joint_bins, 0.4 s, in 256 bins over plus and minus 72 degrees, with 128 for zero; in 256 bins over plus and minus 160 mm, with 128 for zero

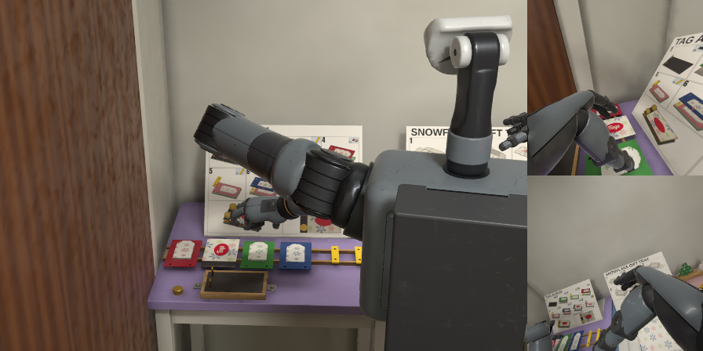R joints 18 45 8 127 -111 69 -112, 490 -93 1213, 12 86 -50, 99 -15 -1, 96, tips 17 -13 122, 29 106 123, 6 107 125, -18 107 121. L joints 72 73 -99 92 -142 82 -13, 570 468 903, 52 28 -81, 24 -95 -18, 80, tips 17 2 124, 28 -95 125, 6 -94 125, -13 -40 67. Torso joints 700. Base. Camera -1015 39 1787, 88 23 -42, 25 -97 -1

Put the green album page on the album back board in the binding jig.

128 128 128 128 128 128 128 255 128 128 128 128 128 128 128 128 128 128 128 128 124 116 135 87 172 123 65 192 128 123 128 128 131 128 128 131 128 128 128 127 128 128 128 128
